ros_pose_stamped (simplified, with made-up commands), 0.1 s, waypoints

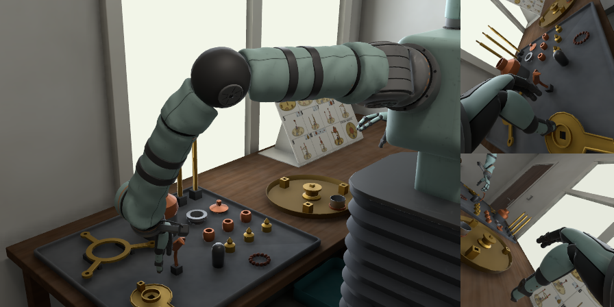R 377 -370 151, 35 52 -78, 44 64 63, 81, tips 13 -10 103, 20 89 104, 5 90 105. L 346 497 105, 0 0 -100, -65 76 0, 49, tips 13 -8 105, 20 -70 105, 5 -70 105. Base. Camera -409 1063 698, 66 -66 -36, -71 -70 0
right_pose: {position: {x: 0.3774, y: -0.3700, z: 0.1505}, orientation: {x: 0.281, y: 0.900, z: 0.317, w: 0.098}}
right_gripper: {position: 0.0806}
right_thumb: {thumb_x: 0.0127, thumb_y: -0.0104, thumb_z: 0.1033}
right_index: {index_x: 0.0200, index_y: 0.0889, index_z: 0.1043}
right_middle: {middle_x: 0.0054, middle_y: 0.0896, middle_z: 0.1053}
left_pose: {position: {x: 0.3460, y: 0.4965, z: 0.1045}, orientation: {x: 0.346, y: -0.938, z: 0.002, w: 0.000}}
left_gripper: {position: 0.0492}
left_thumb: {thumb_x: 0.0126, thumb_y: -0.0084, thumb_z: 0.1047}
left_index: {index_x: 0.0201, index_y: -0.0700, index_z: 0.1054}
left_middle: {middle_x: 0.0053, middle_y: -0.0704, middle_z: 0.1051}
base: {forward: 0.0000, left: 0.0000, turn_left: 0.000}

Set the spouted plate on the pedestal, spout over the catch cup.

right_pose: {position: {x: 0.3773, y: -0.3703, z: 0.1503}, orientation: {x: 0.277, y: 0.903, z: 0.313, w: 0.101}}
right_thumb: {thumb_x: 0.0126, thumb_y: -0.0103, thumb_z: 0.1033}
left_pose: {position: {x: 0.3454, y: 0.5258, z: 0.0732}, orientation: {x: 0.366, y: -0.931, z: 0.001, w: 0.001}}
left_gripper: {position: 0.0494}
left_thumb: {thumb_x: 0.0127, thumb_y: -0.0081, thumb_z: 0.1047}
left_index: {index_x: 0.0201, index_y: -0.0702, index_z: 0.1054}
left_middle: {middle_x: 0.0053, middle_y: -0.0704, middle_z: 0.1050}
base: {forward: 0.0001, left: -0.0001, turn_left: 0.000}
